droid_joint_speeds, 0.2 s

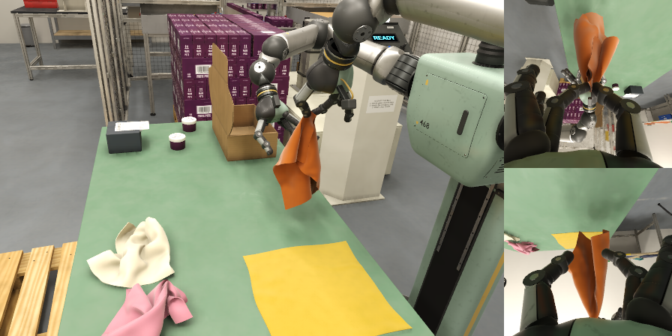R joints 117 62 -114 111 -46 41 -28, 498 -159 156, -4 71 -70, -100 -5 0, 43, tips 0 -32 145, 23 103 129, 0 29 147, -23 102 129. L joints 132 30 -100 102 -58 44 1, 485 -13 314, -1 -49 -87, 100 -1 -1, 0, tips 0 14 144, 23 -78 145, 0 -3 145, -23 -78 145. Torso joints 655. Base. Camera 836 689 587, -26 -84 -48, -96 27 4

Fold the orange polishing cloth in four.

[-0.18, -0.54, -0.10, -0.66, 0.03, 0.54, -0.62, 0.71, 0.000, 0.000, 0.000, 0.000, 0.000, 0.000, 0.000, -0.009, -0.002, 0.000, 0.000, 0.000, 0.00, 0.00, 0.01, 0.01, 0.00, 0.00, 0.01, 1.00, 0.000, 0.000, 0.000, 0.000, 0.000, 0.000, 0.000, 0.000, 0.000, 0.000, 0.000, 0.000, 0.000, 0.000, 0.000, 0.00]
